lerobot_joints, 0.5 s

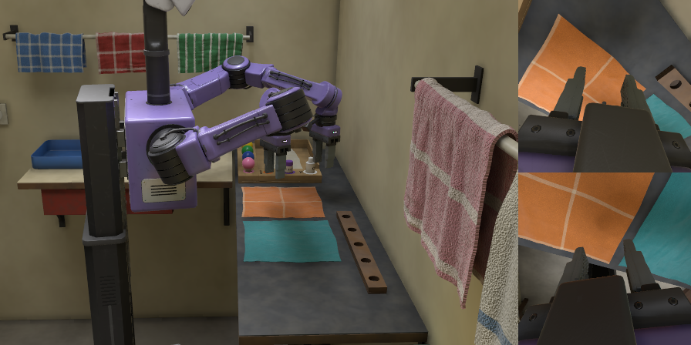R joints 114 10 77 102 -41 -92 94, 386 57 131, 1 0 -100, 35 -94 0, 48. L joints 111 28 69 83 -40 -99 102, 559 123 132, 0 1 -100, 36 -93 -1, 48. Torso joints 676. Base. Camera -8 -1565 735, 20 92 -34, 98 -21 1
{"right_j1.pos": 114.1, "right_j2.pos": 10.2, "right_j3.pos": 76.6, "right_j4.pos": 102.3, "right_j5.pos": -41.1, "right_j6.pos": -92.2, "right_j7.pos": 93.9, "right_grip.pos": 51, "left_j1.pos": 110.9, "left_j2.pos": 28.3, "left_j3.pos": 69.0, "left_j4.pos": 83.3, "left_j5.pos": -40.3, "left_j6.pos": -99.0, "left_j7.pos": 101.5, "left_grip.pos": 51, "t1.pos": 676.4, "forward.pos": 0.0, "left.pos": 0.0, "turn_left.pos": 0.0}

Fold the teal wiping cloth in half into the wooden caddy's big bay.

{"right_j1.pos": 114.2, "right_j2.pos": 10.0, "right_j3.pos": 76.6, "right_j4.pos": 102.2, "right_j5.pos": -41.1, "right_j6.pos": -92.2, "right_j7.pos": 94.0, "right_grip.pos": 51, "left_j1.pos": 110.9, "left_j2.pos": 28.5, "left_j3.pos": 69.0, "left_j4.pos": 83.5, "left_j5.pos": -40.4, "left_j6.pos": -98.9, "left_j7.pos": 101.5, "left_grip.pos": 51, "t1.pos": 676.4, "forward.pos": -37.7, "left.pos": 5.5, "turn_left.pos": -17.1}
